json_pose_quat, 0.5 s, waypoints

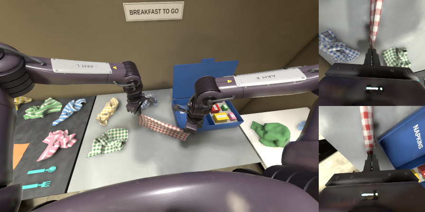R 351 -193 150, 0 1 -100, 86 -50 -1, 2. L 496 57 151, 0 0 -100, -86 51 0, 2. Base. Head -8 52. Camera 131 -12 670, 61 -8 -79, -14 -99 0
{"right": {"position": [0.351, -0.193, 0.150], "rotation": [0.003, -0.867, -0.498, 0.000], "gripper": 0.002}, "left": {"position": [0.496, 0.057, 0.151], "rotation": [0.001, -0.497, 0.868, 0.000], "gripper": 0.002}, "base": [0.000, 0.000, 0.000], "head": [-0.139, 0.906]}

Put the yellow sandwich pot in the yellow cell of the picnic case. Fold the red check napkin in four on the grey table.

{"right": {"position": [0.262, -0.139, 0.050], "gripper": 0.004}, "left": {"position": [0.406, 0.111, 0.050], "gripper": 0.000}}
